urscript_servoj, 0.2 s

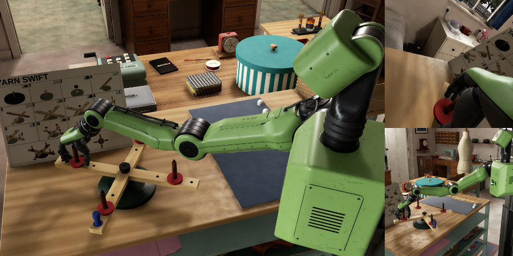R joints 61 2 38 -62 0, 769 -177 88, -1 -1 -100, 100 -3 -1, 52, tips 14 13 124, 24 79 125, 6 80 125, -10 43 56. Torso joints 729. Base. Camera 121 625 947, 25 -76 -60, -95 -32 1
servoj([1.0594, 0.0292, 0.6598, -1.0798, 0.0047])
rq_move(117)
set_thumb([0.014, 0.013, 0.124])
set_index([0.024, 0.079, 0.125])
set_middle([0.006, 0.080, 0.125])
set_ring([-0.010, 0.043, 0.056])
set_torso([0.729])
set_base([0.000, 0.000, 0.0000])

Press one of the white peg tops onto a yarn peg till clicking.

servoj([1.0705, 0.0289, 0.7053, -1.1401, 0.0031])
rq_move(115)
set_index([0.024, 0.080, 0.125])
set_base([0.000, 0.000, 0.0003])
